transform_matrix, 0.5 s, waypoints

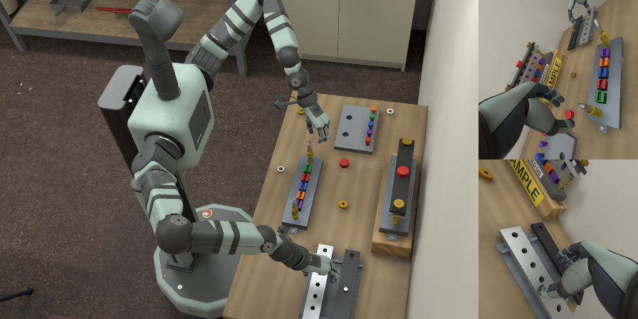R 548 -309 74, -1 0 -100, 97 24 -1, 58, tips 13 4 104, 18 75 105, 3 75 105, -10 75 102. L 456 125 149, -1 2 -100, -81 59 2, 34, tips 13 -16 104, 20 -62 105, 6 -63 105, -8 -33 55. Base. Camera 685 -955 1461, -27 56 -78, 95 28 -13
right matrix: -0.236 0.972 -0.010 0.548 0.972 0.236 0.000 -0.309 0.002 -0.010 -1.000 0.074; gripper: 0.058; thumb: 0.013 0.004 0.104; index: 0.018 0.075 0.105; middle: 0.003 0.075 0.105; ring: -0.010 0.075 0.102
left matrix: -0.590 -0.807 -0.010 0.456 -0.807 0.590 0.017 0.125 -0.008 0.018 -1.000 0.149; gripper: 0.034; thumb: 0.013 -0.016 0.104; index: 0.020 -0.062 0.105; middle: 0.006 -0.063 0.105; ring: -0.008 -0.033 0.055
base: 0.000 0.000 0.000

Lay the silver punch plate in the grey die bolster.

right matrix: -0.009 1.000 -0.008 0.547 1.000 0.009 -0.004 -0.322 -0.004 -0.008 -1.000 0.056
left matrix: -0.864 -0.503 0.003 0.557 -0.503 0.864 0.003 0.231 -0.004 0.001 -1.000 0.164; middle: 0.006 -0.062 0.105; ring: -0.008 -0.034 0.055
